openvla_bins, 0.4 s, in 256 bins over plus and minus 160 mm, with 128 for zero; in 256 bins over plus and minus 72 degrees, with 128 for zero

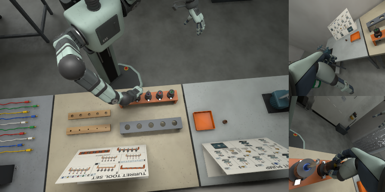R -49 -7 999, 0 33 94, 61 -75 26, 27, tips 12 20 104, 20 58 105, 5 60 105, -8 34 52. L 265 -377 912, 0 34 94, -71 -66 24, 81, tips 13 10 103, 18 -89 104, 3 -89 105, -11 -90 102. Base. Camera 1087, 0 -34 -94

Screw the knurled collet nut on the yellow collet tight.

129 128 128 128 154 204 37 129 129 127 128 128 128 128 127 127 128 128 126 128 128 128 128 128 128 255 128 128 128 128 128 128 128 128 128 128 128 128 128 128 128
